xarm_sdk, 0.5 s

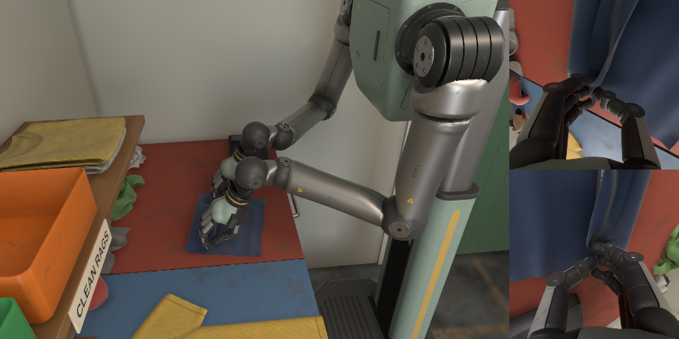R 494 -94 825, 47 -4 -88, 88 9 46, 0, tips 0 -5 143, 23 5 145, 0 12 147, -23 1 143. L 518 98 829, 46 -5 -88, -88 -10 -46, 2, tips 0 7 142, 23 -6 144, 0 -13 146, -23 -5 145. Base. Camera 444 830 1511, -5 -84 -54, -100 7 -3
right.set_servo_cartesian([493.6, -93.7, 825.2, 152.4, 4.7, 93.6])
right.set_gripper_position(0)
right.move_thumb(0.0, -4.8, 143.0)
right.move_index(23.0, 4.9, 144.9)
right.move_middle(0.0, 12.0, 146.8)
right.move_ring(-23.0, 1.4, 143.1)
left.set_servo_cartesian([518.1, 97.9, 829.2, -152.6, -5.1, -86.1])
left.set_gripper_position(11)
left.move_thumb(0.0, 6.8, 142.2)
left.move_index(23.0, -5.9, 144.3)
left.move_middle(0.0, -12.5, 146.4)
left.move_ring(-23.0, -5.3, 144.6)
base.move(0.0, 0.0, 0.0)

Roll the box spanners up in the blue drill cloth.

right.set_servo_cartesian([490.5, -93.7, 824.5, 152.4, 4.7, 93.6])
right.move_thumb(0.0, 6.9, 136.7)
right.move_index(23.0, 1.3, 143.4)
right.move_middle(0.0, 0.9, 142.5)
right.move_ring(-23.0, 0.6, 142.7)
left.set_servo_cartesian([513.8, 98.0, 827.5, -152.6, -5.1, -86.1])
left.set_gripper_position(0)
left.move_thumb(0.0, -3.0, 137.3)
left.move_index(23.0, -3.5, 142.8)
left.move_middle(0.0, -3.6, 143.3)
left.move_ring(-23.0, -1.0, 142.7)
base.move(0.1, 0.0, 0.0)
